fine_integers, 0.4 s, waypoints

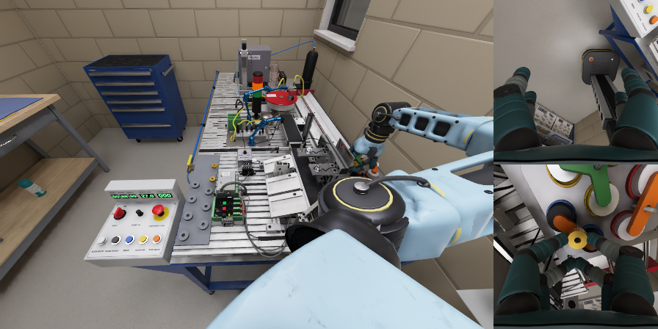R 113 -664 109, 0 1 -100, -91 -42 0, 18, tips 19 -15 130, 19 20 130, -19 5 127, -19 -6 127. L 379 300 304, 0 0 -100, 0 -100 0, 112, tips 19 66 131, 19 -66 131, -19 -66 131, -19 66 131. Base. Head -46 46. Camera 108 -59 571, 49 -50 -72, -72 -70 0
11273,-66359,10880,-26451,16904,92,1829,1851,-1486,13006,1857,1964,13029,-1857,458,12682,-1857,-583,12684,37903,30013,30446,-31403,-1,30,11170,1859,6611,13104,1857,-6611,13103,-1857,-6610,13103,-1857,6613,13102,0,0,0,-7986,8002

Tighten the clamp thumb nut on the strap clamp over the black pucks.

13044,-66810,10891,-13764,28283,13,364,1853,571,12026,1857,-966,11599,-1857,-1391,11569,-1857,1224,11647,37877,30009,30437,-31404,-1,18,11170,1859,6611,13104,1857,-6610,13103,-1857,-6610,13103,-1857,6615,13101,-2,3,-2,-7988,7998
